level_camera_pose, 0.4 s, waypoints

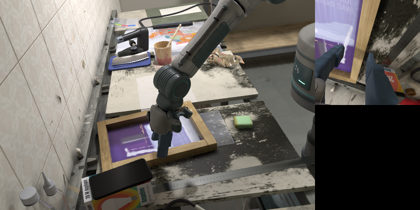R -62 630 682, -22 98 0, 22 5 -98, 59. Camera 689, -7 55 83, 99 12 0
R485658420478598500522505402059

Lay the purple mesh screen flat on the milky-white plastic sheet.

R482668422478598500522505403053
